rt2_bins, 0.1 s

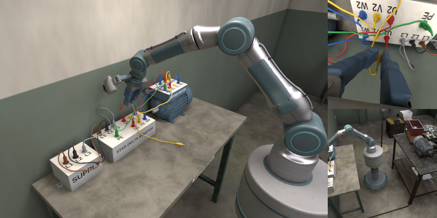R 664 368 201, 38 11 -92, -16 99 6, 11. Base. Camera -196 765 731, 70 -50 -52, -56 -83 4

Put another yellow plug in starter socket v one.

0 128 125 115 128 128 128 254 128 128 128
